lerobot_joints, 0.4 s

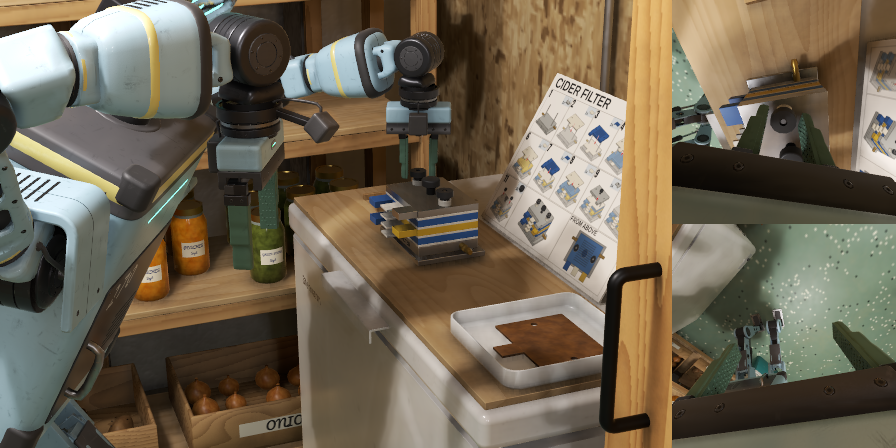R joints 18 136 42 119 -39 86 -131, 355 -247 302, 0 0 -100, 0 -100 0, 110. L joints 118 80 -76 95 91 -104 110, 453 523 130, -1 0 -100, 100 8 -1, 37. Torso joints 380. Base. Camera 648 -1357 748, -17 92 -35, 98 17 -3
{"right_j1.pos": 18.1, "right_j2.pos": 136.2, "right_j3.pos": 42.1, "right_j4.pos": 118.6, "right_j5.pos": -39.2, "right_j6.pos": 86.5, "right_j7.pos": -130.8, "right_grip.pos": 100, "left_j1.pos": 118.5, "left_j2.pos": 79.5, "left_j3.pos": -76.2, "left_j4.pos": 94.9, "left_j5.pos": 91.3, "left_j6.pos": -103.7, "left_j7.pos": 110.3, "left_grip.pos": 33, "t1.pos": 379.7, "forward.pos": 0.0, "left.pos": 0.0, "turn_left.pos": 0.0}

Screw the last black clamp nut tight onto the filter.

{"right_j1.pos": 18.1, "right_j2.pos": 136.2, "right_j3.pos": 42.1, "right_j4.pos": 118.5, "right_j5.pos": -39.2, "right_j6.pos": 86.5, "right_j7.pos": -130.8, "right_grip.pos": 100, "left_j1.pos": 117.9, "left_j2.pos": 79.5, "left_j3.pos": -75.5, "left_j4.pos": 94.9, "left_j5.pos": 91.1, "left_j6.pos": -104.0, "left_j7.pos": 120.4, "left_grip.pos": 0, "t1.pos": 379.7, "forward.pos": 0.0, "left.pos": 0.1, "turn_left.pos": 0.0}
